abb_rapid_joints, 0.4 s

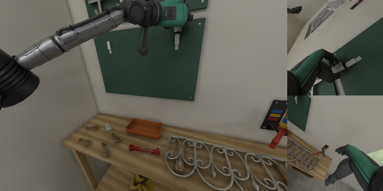R joints -3 129 67 71 -70 105 -163, 420 -349 563, 0 0 -100, 100 0 0, 96, tips 15 -12 123, 21 106 124, 4 106 125, -13 107 122, -28 104 102. L joints 134 39 -94 81 95 -21 -72, 698 73 537, 100 -4 -1, 4 100 0, 26, tips 15 -23 124, 24 -65 125, 6 -63 125, -10 -42 56, -22 -41 51. Torso joints 188. Base. Head 21 14. Camera 178 33 466, 84 34 -41, 34 -94 -7
T_ROB_R: MoveAbsJ [-3.1,129.0,67.1,70.6,-70.4,105.5,-162.6], vmax, fine, tool0;
T_ROB_R: g_MoveTo 96.0;
T_ROB_R: Set_thumb [15.0,-12.0,123.1];
T_ROB_R: Set_index [21.1,105.6,124.2];
T_ROB_R: Set_middle [4.0,106.3,125.3];
T_ROB_R: Set_ring [-12.5,106.7,121.6];
T_ROB_R: Set_little [-28.1,104.3,102.2];
T_ROB_L: MoveAbsJ [133.6,39.0,-93.5,81.2,94.7,-21.4,-72.4], vmax, fine, tool0;
T_ROB_L: g_MoveTo 26.0;
T_ROB_L: Set_thumb [15.3,-23.1,124.4];
T_ROB_L: Set_index [23.8,-64.9,125.0];
T_ROB_L: Set_middle [6.2,-63.3,125.2];
T_ROB_L: Set_ring [-9.9,-42.3,56.3];
T_ROB_L: Set_little [-21.7,-41.4,51.4];
Set_torso [187.5];
Set_base [0.0,0.0,0.0];
Set_head [20.5,13.9];

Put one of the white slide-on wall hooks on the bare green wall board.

T_ROB_L: MoveAbsJ [132.1,38.1,-91.7,79.2,97.7,-23.0,-79.3], vmax, fine, tool0;
T_ROB_L: g_MoveTo 11.0;
T_ROB_L: Set_thumb [15.0,-32.2,122.5];
T_ROB_L: Set_index [23.5,-61.7,124.4];
T_ROB_L: Set_middle [6.0,-57.8,123.1];
T_ROB_L: Set_ring [-10.0,-42.5,56.0];
T_ROB_L: Set_little [-21.4,-41.4,51.4];
Set_base [0.0,0.1,0.0];
Set_head [20.5,13.8];
